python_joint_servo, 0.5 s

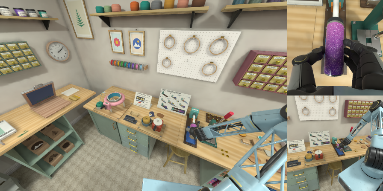R joints 58 53 41 133 28 -41 40, 641 -219 105, 58 -20 -79, -33 -94 -1, 53, tips 0 -41 175, 30 32 178, 0 36 178, -30 30 178. Torso joints 601. Base. Camera 27 213 968, 80 9 -59, 12 -99 0
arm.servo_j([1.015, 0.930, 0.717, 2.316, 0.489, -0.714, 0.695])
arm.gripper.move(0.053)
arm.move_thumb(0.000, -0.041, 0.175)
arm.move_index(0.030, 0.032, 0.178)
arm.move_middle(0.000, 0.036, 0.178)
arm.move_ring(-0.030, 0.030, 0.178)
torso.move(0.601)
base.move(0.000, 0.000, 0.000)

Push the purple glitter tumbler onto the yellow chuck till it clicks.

arm.servo_j([1.014, 0.927, 0.716, 2.315, 0.493, -0.711, 0.694])
arm.gripper.move(0.056)
arm.move_thumb(0.000, -0.042, 0.175)
arm.move_index(0.030, 0.033, 0.178)
arm.move_middle(0.000, 0.037, 0.178)
arm.move_ring(-0.030, 0.031, 0.178)
